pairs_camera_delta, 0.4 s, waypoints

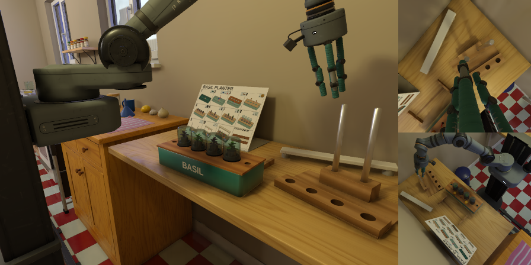R 373 -118 640, 34 88 32, 62 5 -78, 37. Base. Camera 370, -2 -96 -28

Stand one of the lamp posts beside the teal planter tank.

position x=+16 y=-4 z=-8 rotation rx=-0.1 ry=+0.6 rz=-0.8 | base forward=+0 left=+1 turn_left=+0.0
